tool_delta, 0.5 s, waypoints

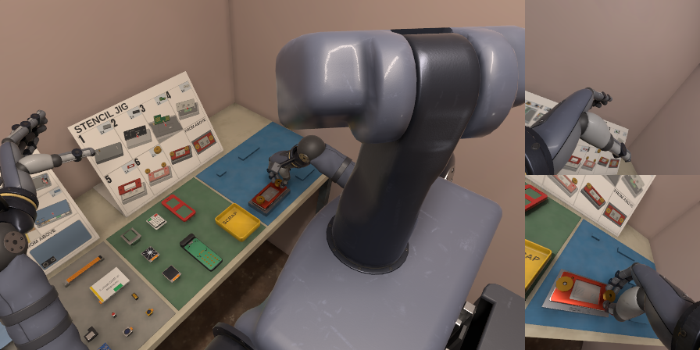R 51 776 761, -1 100 0, -58 0 81, 18, tips 15 30 124, 24 63 126, 6 64 125, -10 40 58, -21 40 52. L -355 383 491, 49 9 87, 82 29 -49, 96, tips 15 12 123, 21 -106 124, 4 -106 125, -13 -107 122, -28 -104 102. Base. Camera 824, 0 70 71, 100 0 0

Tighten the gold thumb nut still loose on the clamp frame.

R501501499500499577485t501505499i499496499m501496499r500502499l500501500 L499500500 B500500500
